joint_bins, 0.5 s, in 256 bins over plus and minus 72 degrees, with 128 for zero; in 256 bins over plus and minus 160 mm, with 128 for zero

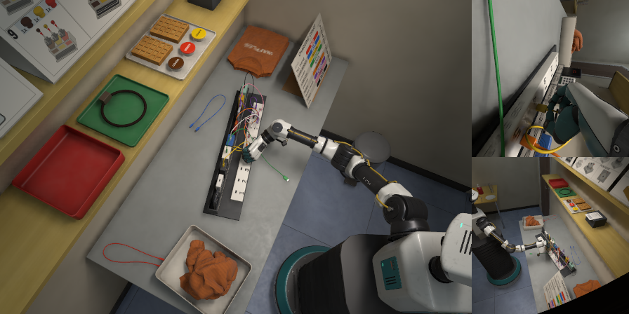R joints 21 55 61 106 -62 -135, 527 -557 71, 77 -15 -62, 19 98 0, 0, tips 19 39 105, 21 51 107, 7 45 63, -10 43 56, -22 42 51. Torso joints 365. Base. Camera 560 107 1352, 0 -45 -89, -100 -3 2

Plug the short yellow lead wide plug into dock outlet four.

128 128 128 128 128 128 0 128 125 130 128 129 129 128 128 128 128 128 128 128 128 128 128 128 128 128
